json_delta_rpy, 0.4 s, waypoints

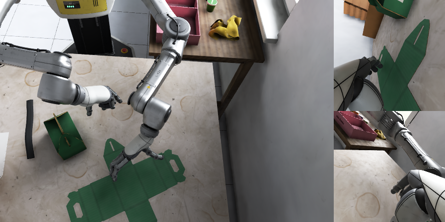R 676 36 122, -2 9 -100, -17 98 9, 70, tips 9 -9 133, 16 109 135, 7 47 81, -11 43 72. L 904 120 32, 57 10 -82, -23 97 -4, 104, tips 6 38 116, 25 -143 111, 7 -142 112, -11 -143 108. Base. Camera 1163 76 944, -45 19 -87, 23 97 9

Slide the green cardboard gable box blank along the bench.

{"right": {"position": {"x": 0.7, "y": 0.1, "z": -0.6}, "grip": 0.46, "thumb": {"thumb_x": 2.6, "thumb_y": 16.4, "thumb_z": -0.2}, "index": {"index_x": -0.1, "index_y": -16.0, "index_z": -0.7}, "middle": {"middle_x": -0.2, "middle_y": -0.2, "middle_z": 0.2}, "ring": {"ring_x": 0.1, "ring_y": 0.0, "ring_z": 0.5}}, "left": {"position": {"x": 0.4, "y": -0.4, "z": -38.5}, "rotation": {"roll": 0.0, "pitch": -0.1, "yaw": 0.0}, "thumb": {"thumb_x": -0.2, "thumb_y": 0.8, "thumb_z": -0.3}, "index": {"index_x": 0.0, "index_y": 0.7, "index_z": 0.7}, "middle": {"middle_x": 0.0, "middle_y": -0.4, "middle_z": -0.2}}}
